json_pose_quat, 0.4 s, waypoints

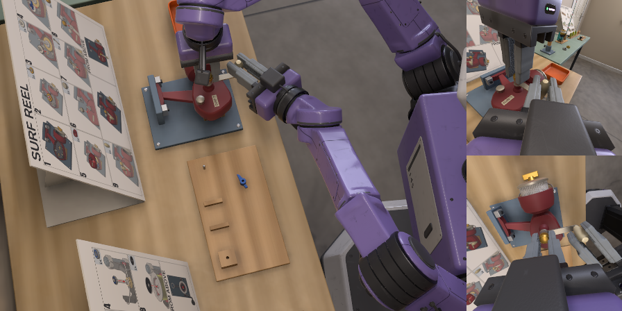R 512 -255 118, 0 0 -100, -99 -11 0, 17. L 452 -266 122, 63 -76 -17, -77 -64 0, 17. Base. Camera 491 477 1321, -1 -42 -91, -100 8 -3
{"right": {"position": [0.512, -0.255, 0.118], "rotation": [0.002, -0.744, 0.668, 0.001], "gripper": 0.017}, "left": {"position": [0.452, -0.266, 0.122], "rotation": [0.274, 0.694, -0.323, 0.582], "gripper": 0.017}, "base": [0.000, 0.000, 0.000]}

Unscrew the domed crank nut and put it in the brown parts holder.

{"right": {"position": [0.513, -0.255, 0.118], "rotation": [0.002, -0.940, 0.341, 0.001], "gripper": 0.000}, "left": {"rotation": [0.273, 0.694, -0.323, 0.583], "gripper": 0.000}}
